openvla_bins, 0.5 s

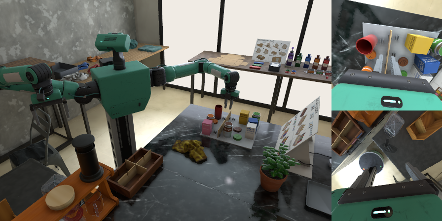R -495 34 1005, 3 87 49, -87 26 -41, 110. L 416 -25 1525, 2 88 48, 84 25 -48, 22. Base. Camera 863, -3 -87 -49

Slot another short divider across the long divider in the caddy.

128 128 128 128 128 128 255 140 122 137 127 119 125 51 128 128 128
